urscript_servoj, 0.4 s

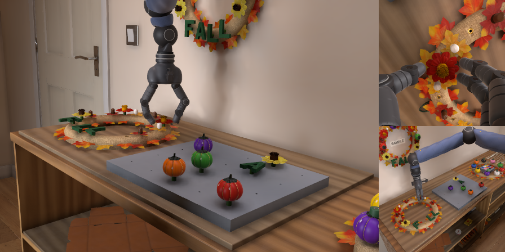R joints 95 16 -114 67 -72 14 10, 932 -100 78, -3 -1 -100, -66 75 1, 58, tips 0 -41 176, 15 40 178, -15 39 178. Torso joints 748. Camera -162 -802 372, 85 47 -24, 49 -87 3
servoj([1.6607, 0.2721, -1.9978, 1.1632, -1.2626, 0.2488, 0.1808])
rq_move(158)
set_thumb([0.000, -0.041, 0.176])
set_index([0.015, 0.040, 0.178])
set_middle([-0.015, 0.039, 0.178])
set_torso([0.748])

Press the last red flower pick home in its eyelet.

servoj([1.6623, 0.2734, -1.9971, 1.1650, -1.2639, 0.2494, 0.1808])
rq_move(146)
set_thumb([0.000, -0.045, 0.176])
set_index([0.015, 0.044, 0.178])
set_middle([-0.015, 0.043, 0.178])
